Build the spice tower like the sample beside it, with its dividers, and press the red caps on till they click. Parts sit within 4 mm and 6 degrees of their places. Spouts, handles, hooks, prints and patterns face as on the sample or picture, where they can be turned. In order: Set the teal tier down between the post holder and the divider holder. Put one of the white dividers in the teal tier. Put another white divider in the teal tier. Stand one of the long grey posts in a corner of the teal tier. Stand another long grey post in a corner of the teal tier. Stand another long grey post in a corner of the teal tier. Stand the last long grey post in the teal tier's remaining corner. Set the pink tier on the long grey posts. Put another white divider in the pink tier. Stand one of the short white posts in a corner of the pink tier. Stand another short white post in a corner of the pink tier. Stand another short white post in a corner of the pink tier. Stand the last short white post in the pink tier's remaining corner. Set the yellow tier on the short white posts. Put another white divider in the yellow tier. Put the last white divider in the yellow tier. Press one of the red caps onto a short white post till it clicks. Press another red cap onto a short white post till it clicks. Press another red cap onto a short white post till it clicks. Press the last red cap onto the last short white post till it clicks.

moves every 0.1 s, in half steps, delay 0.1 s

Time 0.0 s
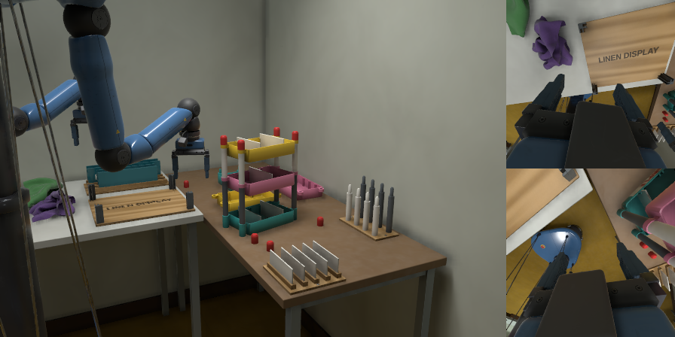C515 R448608619500600500600500506094e402573558 L350588659500600500600500506094e315555592

hold
R494500496 L494496504502500500500
R484498493502502500500 L487488509506502500500
R465498486506504500500 L473476520514506501500
R444498477508506499500 L458462531522508501500
R426498471508506501500 L444452538526508500500
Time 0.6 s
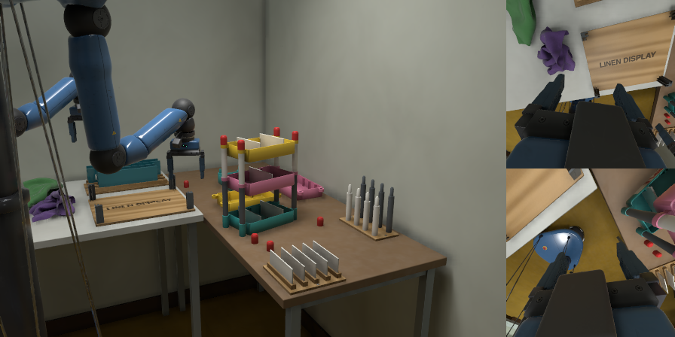C515 R441608616500600503600500503094e397574551 L345583664500599510600500502094e312556592

R416498469506508502500 L437448542530510500460
R412500474502508500500 L438444538532510500460
R410502478498508500500 L440444526532510500460
R414502473498508502500 L444444504532510500464
R418500463498508502500 L447444479532510500500
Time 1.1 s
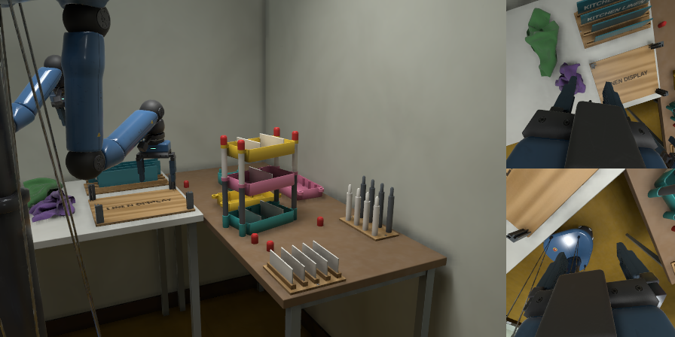C515 R416608609501600505600500495094e390572533 L327568672503592539600500492037e304561588

R427494453500508502500 L451442461532510498500
R442490446504508500500 L453440451530510496500
R461492452504506500500 L457442449530510496500
R478494469502504502500 L463444452528510496500
R489496485 L472456466522508497500
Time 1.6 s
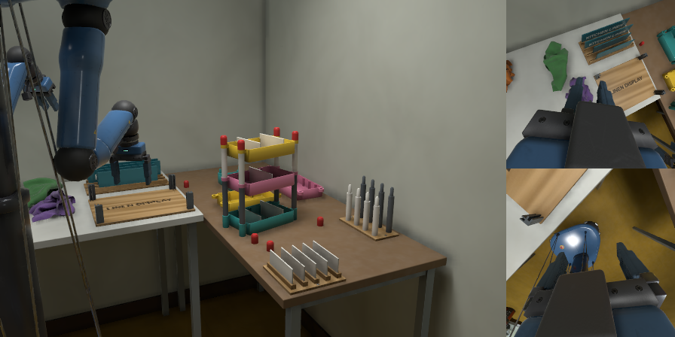C515 R402606596501600507599500489094e392567516 L315551659512576564598500482030e296568573

L483474479512504499500
L491488491506502500500
hold
hold
hold
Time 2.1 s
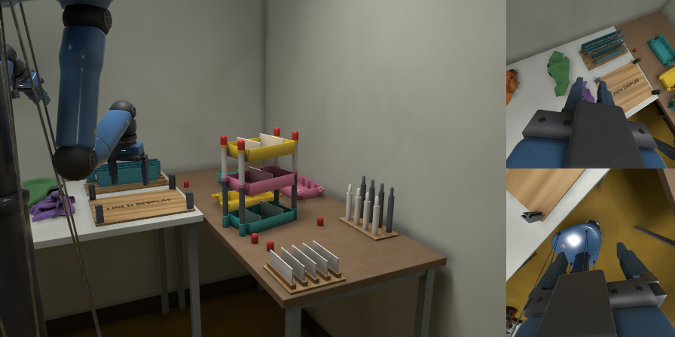C515 R402607596501600507599500489094e392566515 L312547657514572568598500480030e294569570

hold
hold
hold
B501499496
R500500500 B502496489
B504493482
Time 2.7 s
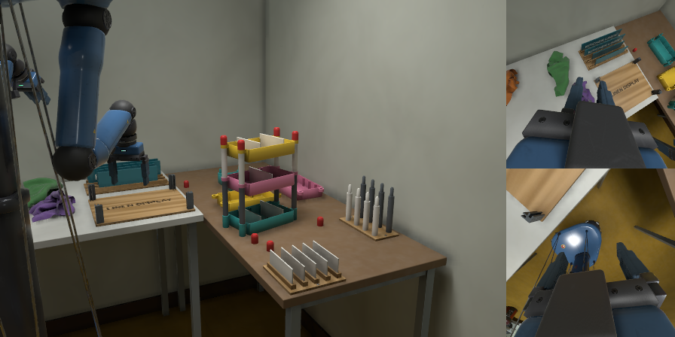C515 R403606596501600507599500488094e393567515 L313547657515572568598500479030e296569571

B506490475
B507488468
B508486462
B510483456
B511481450
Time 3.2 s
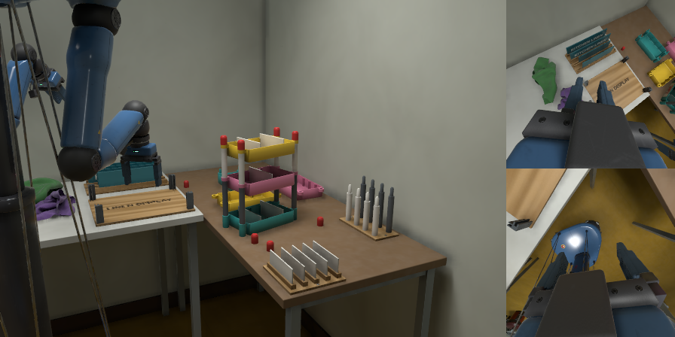C515 R417607592501600507597500476094e398566513 L335548664523572566595500468030e309569581

B511479445
B512477440
B513475435
B514474431
B515473427
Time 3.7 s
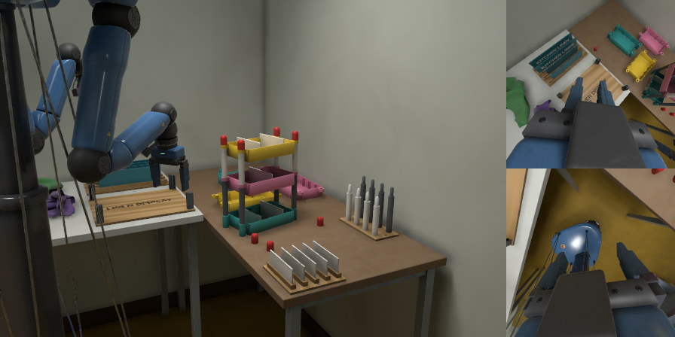C515 R445607579503600506588500452094e406566507 L385548669539572558583500444030e336569595

B516471424
B516470422
B516470421
B516469419
B516468418
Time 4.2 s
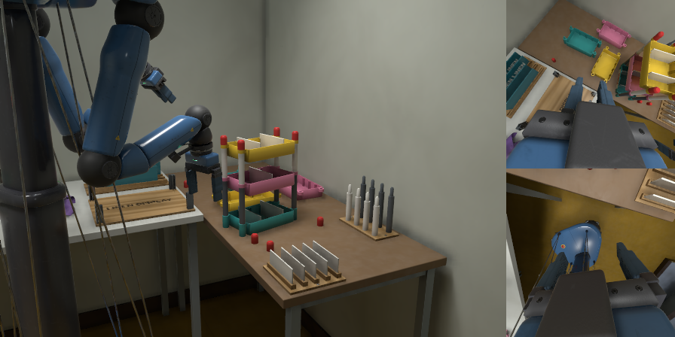C515 R471607557505600505571500430094e414566498 L437548660553572545565500424030e374569603

B516469419
B516470419
B516470420
B515470422
B515471425
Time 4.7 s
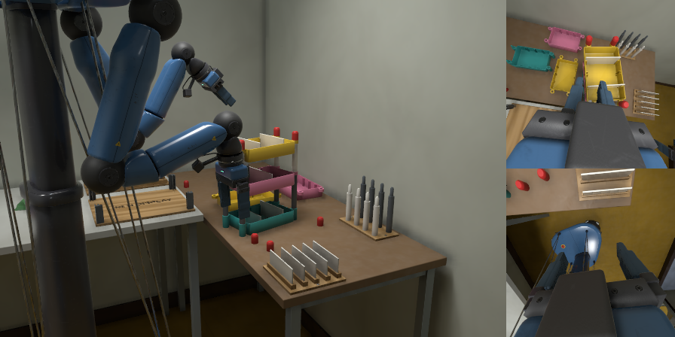C515 R492607525506600503546500411094e419566486 L492548633564572526538500407030e414569598

B515472428
B514474432
L498498500 B513476436
B512478440
B512480445
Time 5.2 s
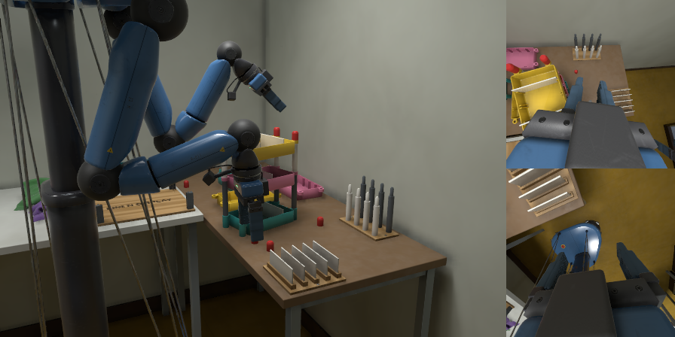C515 R501607493506600502521500402094e420566475 L530548597569572508512500401030e444569585

B511481450
B509483456
B508486463
B507489469
B505491476
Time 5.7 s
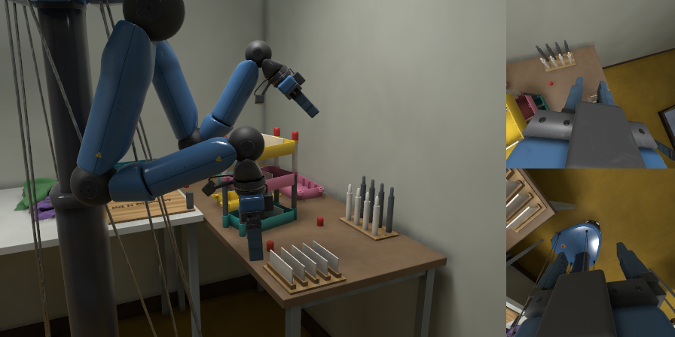C515 R502607470507600501502500400094e420566469 L550547567569572496493500400030e461569573

B503494483
B502496490
hold
hold
hold
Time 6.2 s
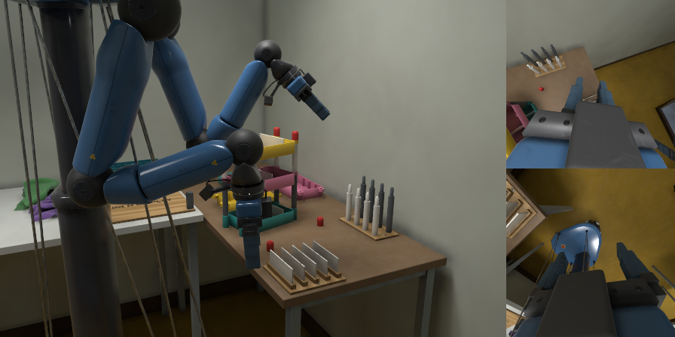C515 R501607466507600500499500400094e419566467 L552547561569572493490500401030e464569570

R500504500 L500504500
R500514500e500516500 L500514500e500516500
R500528500e500532500 L500530500e502532500
R500542500e500540500 L500542500e500540500
R500550500e498540500 L500550500e492542501
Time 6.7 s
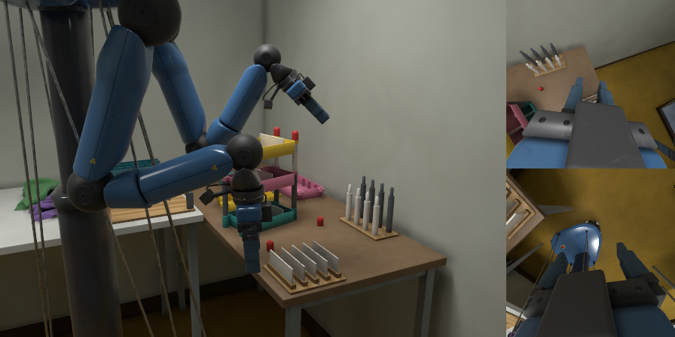C515 R501611466507600500499500400094e419572467 L552552562569572493490500401030e464575571

R500550500e498540500 L500548500e492544501
R500542500e500540500 L500542500e498540500
R500536500e500540500 L500538500e502538500
R500538500e498540500 L500538500e500540500
R500538500e500540500 L500538500e502540500
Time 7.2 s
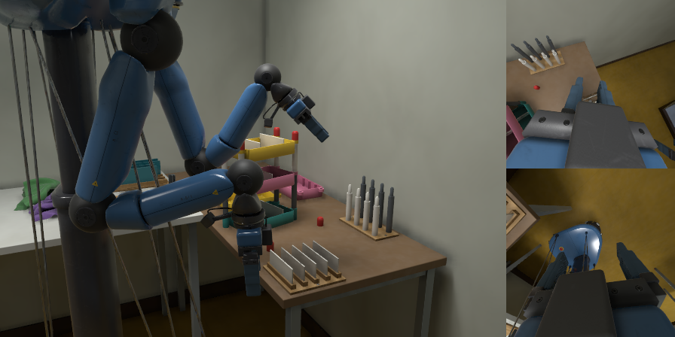C515 R501624466507600500499500400094e419583467 L552565562569572493490500401030e463587571

R500538500e500540500 L500536500e502540500
R500538500e500540500 L500536500e502538500
R498538500e500540500 L498538500e502540500
R498530500e502542500 L498532500e508538499
R500516500e504532500 L500518500e512526499
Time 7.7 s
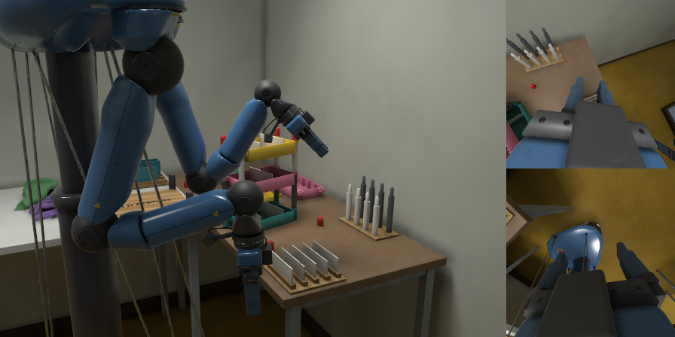C515 R501635466507600500499500400094e419595467 L552576562569572493490500401030e463598570

hold
hold
hold
hold
L509496509
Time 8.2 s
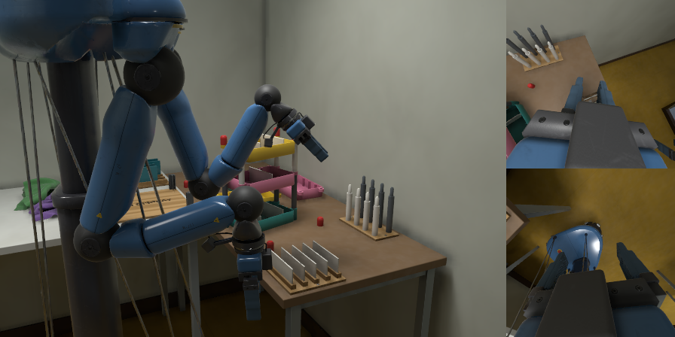C515 R501636466507600500499500400094e419596467 L552577562569572493490500401030e464599570

L519490523500498502500
L537482540500496504500
L550474557500496506500
L558470568501494508500
L563468572501494508500
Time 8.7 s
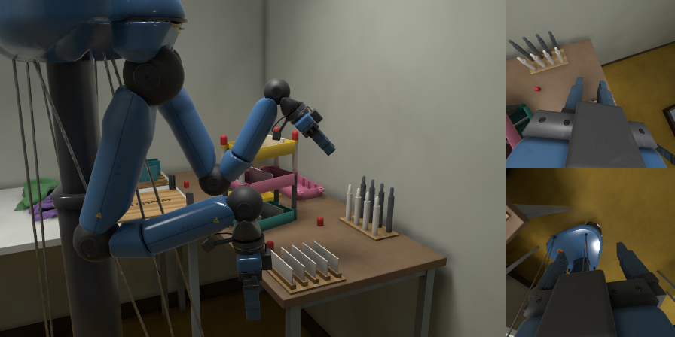C515 R501636466507600500499500400094e419596467 L561572572567574495493500400030e479593575

L563466572500494506500
L563466572500494506500
L563466572501494508500
L563466572500494506500
L563466572500494506500
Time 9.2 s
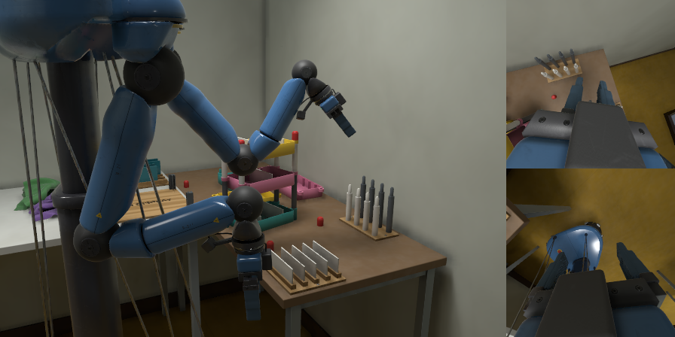C515 R501636466507600500499500400094e419596467 L580563592561579498498499400030e498579585

L563466572500494506500
L563466572500492506500
L563466572500492506500
L557468577500494506500
L549472583500494506500
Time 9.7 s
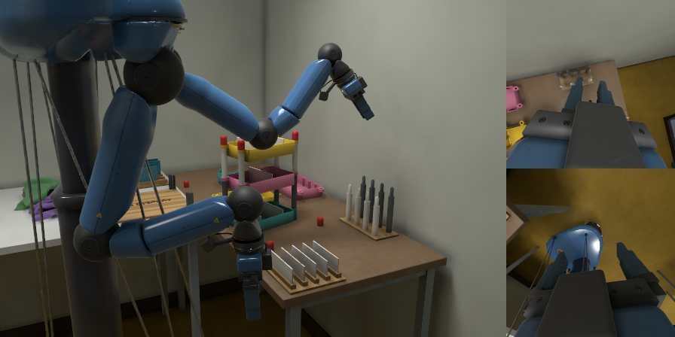C515 R501636466507600500499500400094e419596467 L597554612555583502504499400030e512559596

L532480590500492506500
L512488589500492504500
L502494558
hold
L502498500
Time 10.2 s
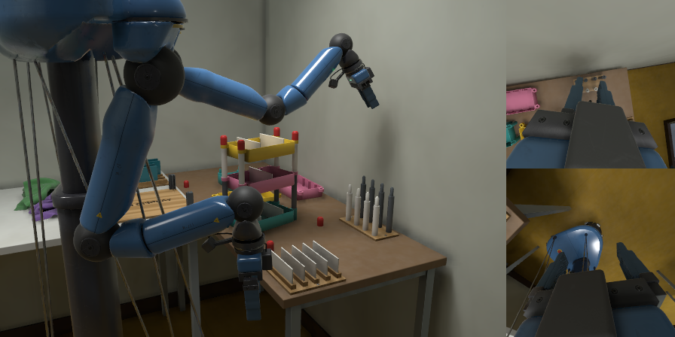C515 R501636466507600500499500400094e419596467 L603550632552586504509499400030e514548605

hold
hold
hold
hold
L480506539500496502500
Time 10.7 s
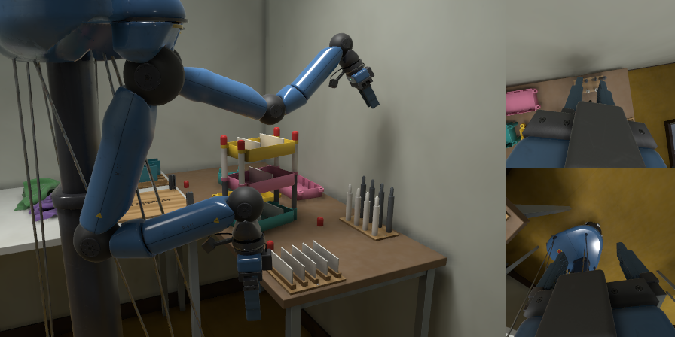C515 R501636466507600500499500400094e419596467 L604550632552585505509500400030e514548605

L461512579500494502500
L448516591500494500500
L441520586500494500500
L439522582500492500500
L439522580502494500500
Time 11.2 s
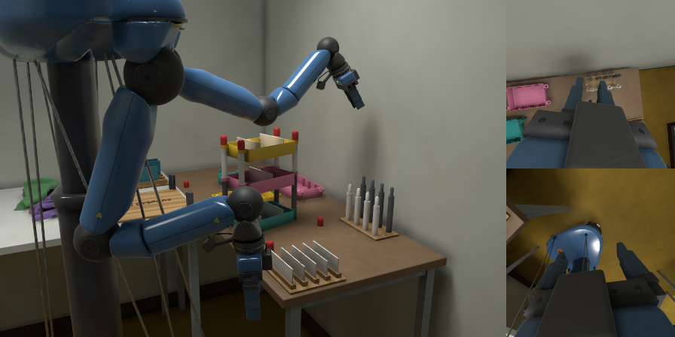C515 R501636466507600500499500400094e419596467 L592554653551586507515500401030e506553616

L439522578502494500500
L439522578500494500500
L439522580500494500500
L439522582500494500500
L439522582500494500500
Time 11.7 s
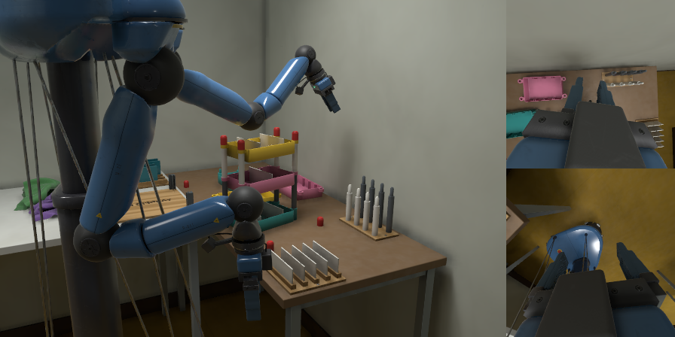C515 R501636466507600500499500400094e419596467 L575561675551586511521500402030e495557627

L439522580500494500500
L439522578500494500500
L439520580500492500500
L439520580500492500500
L439522580502494500500
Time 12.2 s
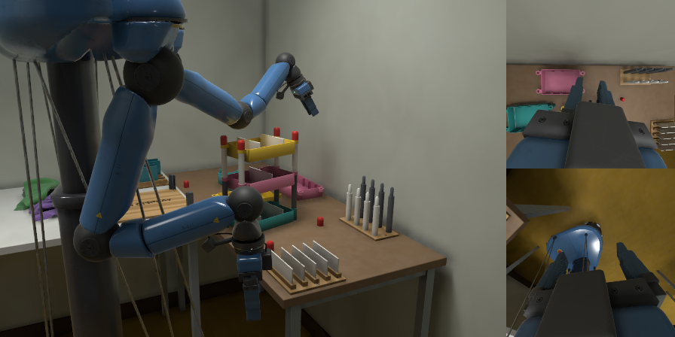C515 R501636466507600500499500400094e419596467 L558567698550586513527499404030e485556637

L439522580502494500500
L439522580500494500500
L439522578500494500500
L439524576500494500500
L436534572500494500500
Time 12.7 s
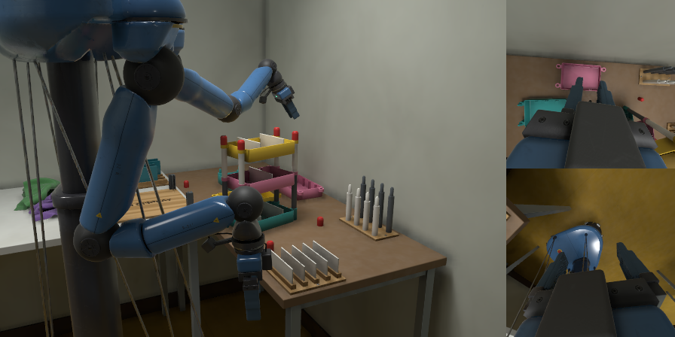C515 R501636466507600500499500400094e419596467 L541573721549585516532500405030e476550646

L434542562502492500500
L435558546502492500500
L438572530500494502500
L444582510500494502500
L451588493500494500500
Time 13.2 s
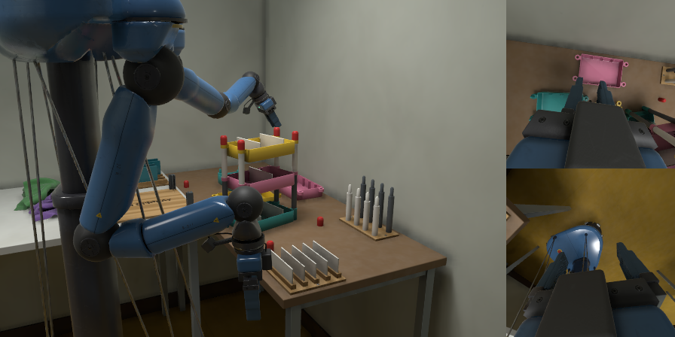C515 R501636466507600500499500400094e419596467 L524589734548586519537500407030e466554649

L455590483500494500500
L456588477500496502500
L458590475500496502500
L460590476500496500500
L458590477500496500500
